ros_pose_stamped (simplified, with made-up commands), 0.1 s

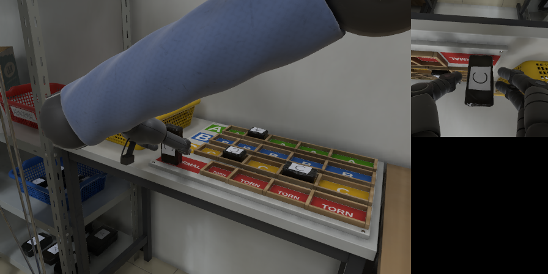R 425 -284 62, 79 10 -61, -12 99 1, 69, tips 0 -46 176, 15 45 178, -15 44 178. Base. Camera -123 -772 398, 76 52 -39, 59 -81 5
pose: {position: {x: 0.4247, y: -0.2844, z: 0.0616}, orientation: {x: -0.053, y: 0.894, z: 0.029, w: 0.443}}
gripper: {position: 0.0685}
thumb: {thumb_x: 0.0000, thumb_y: -0.0463, thumb_z: 0.1765}
index: {index_x: 0.0152, index_y: 0.0451, index_z: 0.1779}
middle: {middle_x: -0.0152, middle_y: 0.0444, middle_z: 0.1783}
base: {forward: 0.0000, left: 0.0000, turn_left: 0.000}

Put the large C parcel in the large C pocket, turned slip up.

pose: {position: {x: 0.4235, y: -0.2837, z: 0.0604}, orientation: {x: -0.052, y: 0.852, z: 0.031, w: 0.519}}
gripper: {position: 0.0691}
thumb: {thumb_x: 0.0000, thumb_y: -0.0466, thumb_z: 0.1765}
index: {index_x: 0.0152, index_y: 0.0454, index_z: 0.1780}
middle: {middle_x: -0.0152, middle_y: 0.0447, middle_z: 0.1784}
base: {forward: -0.0001, left: 0.0000, turn_left: 0.000}
